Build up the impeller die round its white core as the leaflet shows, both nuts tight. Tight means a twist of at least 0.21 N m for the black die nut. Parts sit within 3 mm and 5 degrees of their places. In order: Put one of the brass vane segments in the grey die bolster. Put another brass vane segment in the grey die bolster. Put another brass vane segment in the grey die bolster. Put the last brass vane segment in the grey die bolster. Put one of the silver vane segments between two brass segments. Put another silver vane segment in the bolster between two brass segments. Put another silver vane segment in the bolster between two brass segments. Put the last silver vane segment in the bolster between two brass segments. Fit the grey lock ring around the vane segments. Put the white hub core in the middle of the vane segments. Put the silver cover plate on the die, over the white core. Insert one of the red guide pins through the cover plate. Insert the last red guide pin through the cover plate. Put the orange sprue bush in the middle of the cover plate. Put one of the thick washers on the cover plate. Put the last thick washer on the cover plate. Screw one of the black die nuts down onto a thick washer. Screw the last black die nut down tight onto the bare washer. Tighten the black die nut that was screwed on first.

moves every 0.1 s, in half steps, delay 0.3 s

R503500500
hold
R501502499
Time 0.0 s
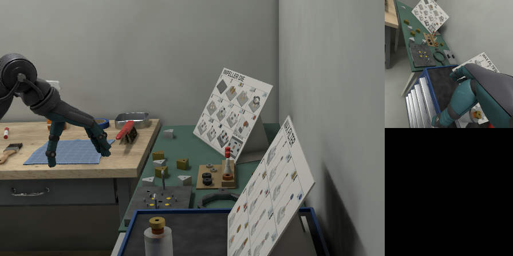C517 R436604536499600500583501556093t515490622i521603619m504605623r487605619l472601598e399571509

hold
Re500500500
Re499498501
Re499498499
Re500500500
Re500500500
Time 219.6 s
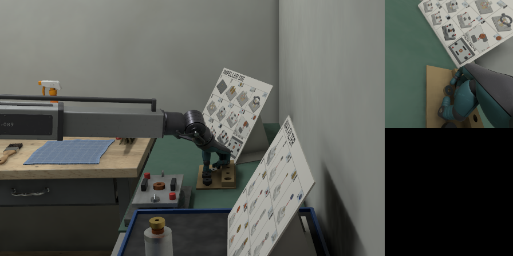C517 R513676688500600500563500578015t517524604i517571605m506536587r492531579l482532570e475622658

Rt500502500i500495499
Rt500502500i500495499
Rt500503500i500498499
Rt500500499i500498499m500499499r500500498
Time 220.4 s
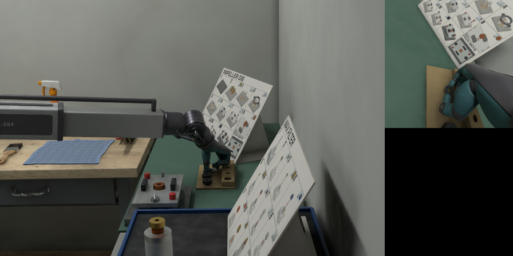C517 R513676688500600500563500578006t517529604i518564605m506536585r492531577l482532569e475622658

Rm500499496r500499496
Rt500501499i501497498r500499496
R500502500
hold
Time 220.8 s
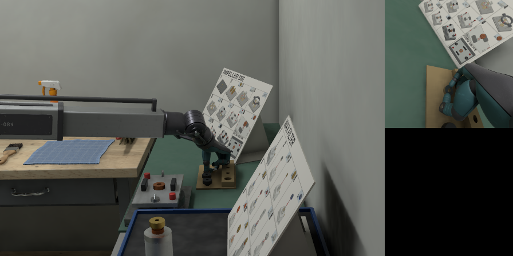C517 R513676688500600500562500578005t518530604i518564605m507534581r492530573l483531565e475622658

hold
R499484499
R497466494
R488450484
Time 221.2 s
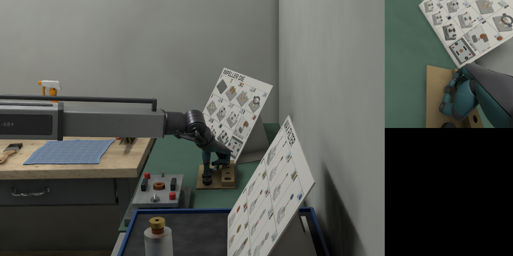C517 R513676688500600500562500578004t518530604i518564605m507534579r492530571l483531564e475622658

R478442471
R465436458
R458432448
R450442440500500500500
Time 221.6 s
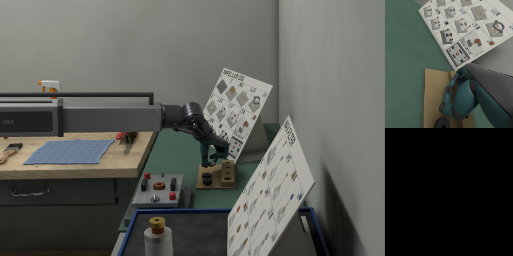C517 R510666684500600500562500578004t518530604i519564604m507534579r492529571l483531564e472614655

R443454433
R439470426
R438480424
R436492423
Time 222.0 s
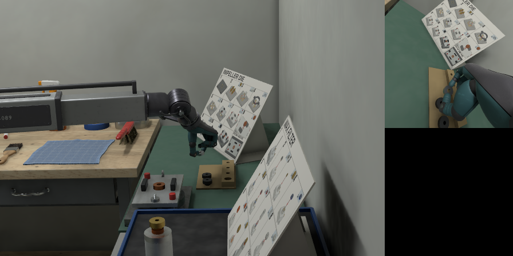C517 R501654673500600500562500578004t518530604i519563604m507534579r492529571l483531564e464605647

R436500423
R439504426
R444510431499500501500
R460516450
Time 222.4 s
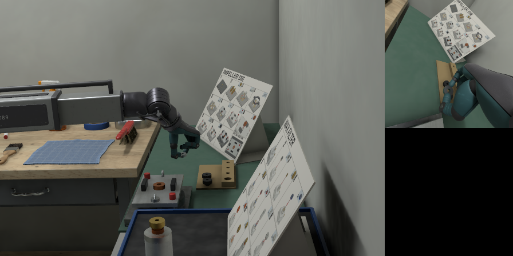C517 R485651655501600500562499578004t518530604i519563604m507534579r492529571l483531564e446601629

R476520470
R490516487
R499506496
hold
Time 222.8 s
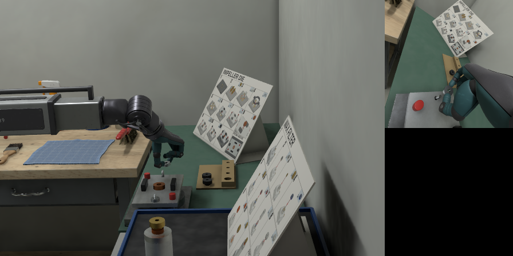C517 R476653644501600500562499578004t518530604i519563604m507534579r492529571l483531564e437602620

Ri500498500m500500499
R501500501499500501500
R497502503496502510500
R496504504490502518500
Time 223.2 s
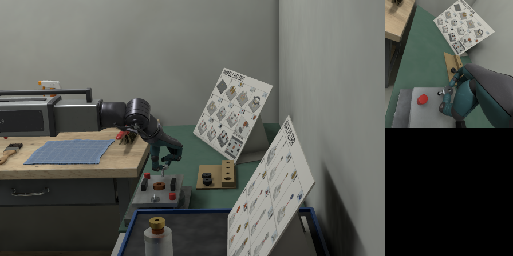C517 R475654643500600500562500578004t518530604i519563604m507534579r492529571l483531564e436603619

R496506504490500521500
R494506503491500520500
R497502503494500511500
R500500503
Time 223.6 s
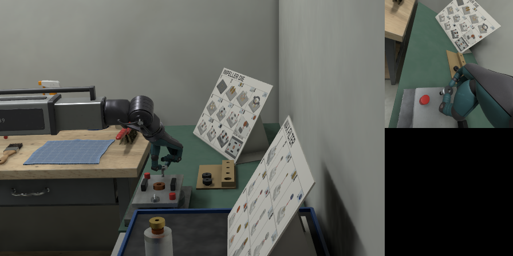C517 R474655643489599495562511578004t518530604i518564605m507534578r492529571l483531564e440602622

hold
hold
hold
R501504501
R500508500
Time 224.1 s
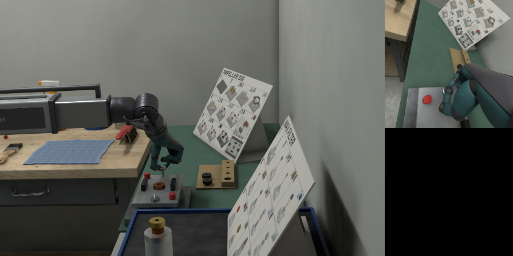C517 R473655643485598492562516577004t518530604i518564605m507534578r492529571l483531564e442601623

R501510499
R503510500500498500500
R501510501t500502499
R501510501
R500510500
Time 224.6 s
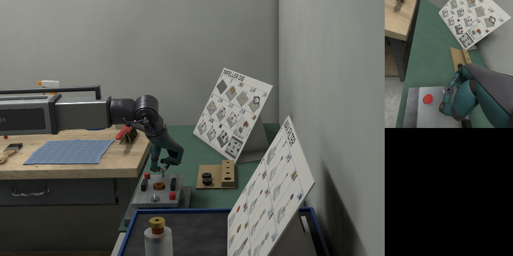C517 R473657643485598492561516577004t518530604i518564605m507534578r492529571l483531564e442603623

R500510500
R501510501
R501510501
R500510500
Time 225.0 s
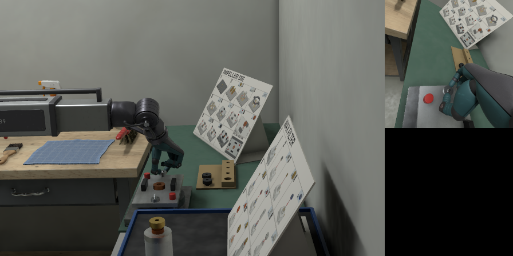C517 R473659643485599492561516578004t518530604i518564605m507534578r492529571l483531564e442605623

R500508500
R501500501
hold
hold
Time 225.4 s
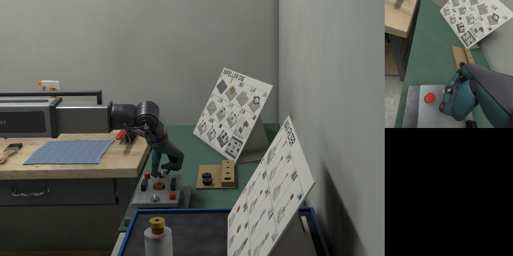C517 R473661643485599492561516578004t518530604i518564605m507534578r492529571l483531564e442606623

hold
hold
hold
Rt500501499i500498499l501500500
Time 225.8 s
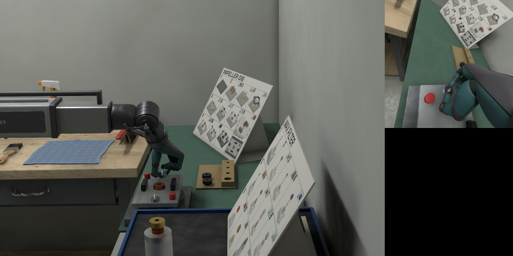C517 R473661643485599492561516578004t518530604i518564605m507534578r492529571l483531564e442606623

Rt500500499i500499500r500500499l501500500
Rt500499500i500501500r500500501l500500501
Rr500500501l500500501
Rt500499500i500502500r500500499
Rt500498500r500500499
Rt500496500i499504501
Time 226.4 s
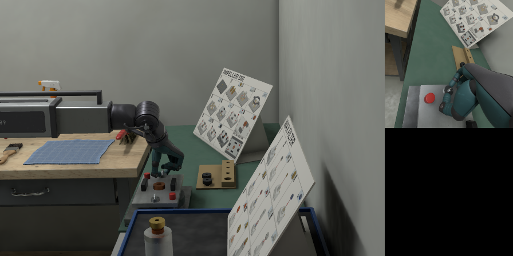C517 R473661643485599492561516578005t518530604i518565605m507534578r492529572l483531564e442606623

Rt500494501i499508501m500501503r500500502l500501502
Rt499496500i498509500r499501503
Ri498508500m500501503r499501503l500501502
Ri499505500m500501503r499501503l500501502
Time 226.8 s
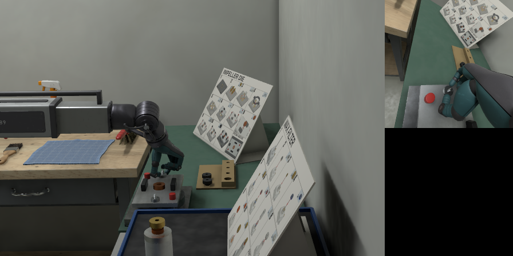C517 R473660643485599492561516578011t518525604i518568605m507534579r492530572l483531565e442606623

Ri500501500m500501505r500501503l500501502
R500496500i500497500l500501502
R500478500l500500504
R501462501m499501501
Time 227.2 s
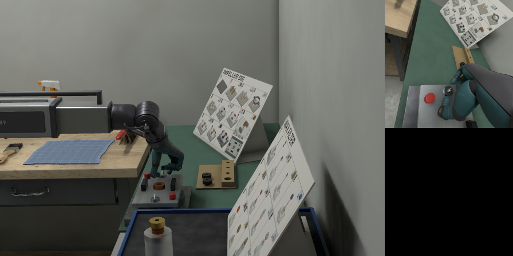C517 R473661643485599492561516578017t517523604i517576605m507535584r491531577l482532567e442606623

R501458501i500499500l500500501
R501462501l500500501
R500480500m500500501
R503494500
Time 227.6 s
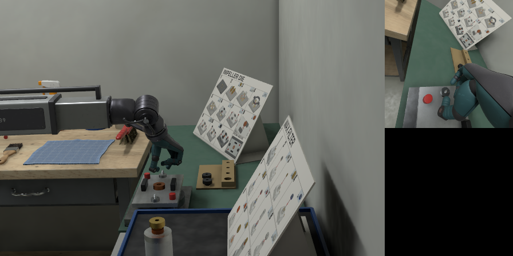C517 R473654643485599492561516578016t517523604i517573605m506536586r492531578l482532570e442600623

hold
hold
hold
Rt501497504i500504506m500503504
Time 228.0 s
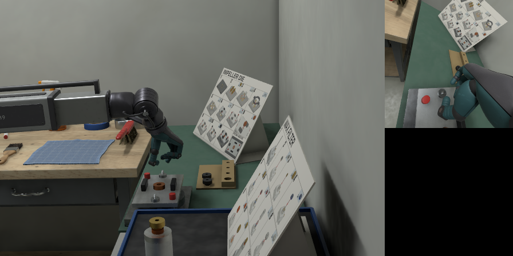C517 R473651643485599492561516578016t517523604i517573605m506536587r492531578l482532571e442598623

Rt503488512i500514512m499514520
Rt500477516i502523513m498542534
Rt497473512i504525507m500552530
Rt499479506i506515502m501550514
Rt500489501i505505500m502531502
Ri503502500m501515499
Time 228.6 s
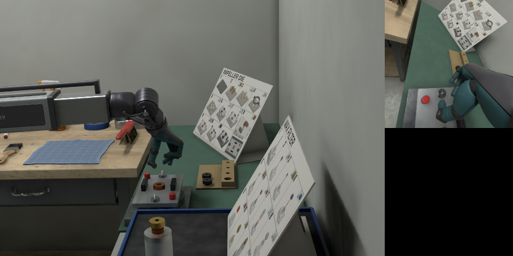C517 R473651643485599492561516578044t519511616i517588618m505553609r492531578l482532571e442598623

Rt498499500
R504498504t498503500i500498501m500499500
R517494514501500499500t498507500i500495502m500494500
R532490527503500497500t499509500i500492503m500491500
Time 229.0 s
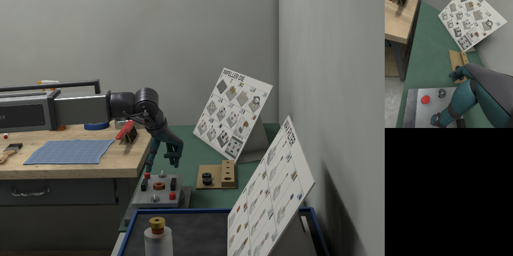C517 R473651643485599492561516578093t517490622i524603619m506604623r492531578l482532571e442598623

R549488542504500493500t500510500i500491503m500489500
R561486552504502490500t500510500i500490502m500489500
R568492559504502490500t500511500i500490501m500489500
R573502561504500490500t500510500i500489501m500490500
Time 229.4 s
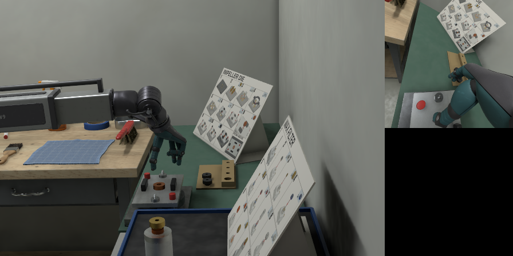C517 R478650647486599493561514578083t515498622i524596621m506597623r492531578l482532571e447597627

R568522559506500489500t500508500i500489500m500490500
R561542552507500490500t500506500i500496500m500495500
R553554546506500492500t500505500i500498500m500495500
R546556539503502492500m500499500
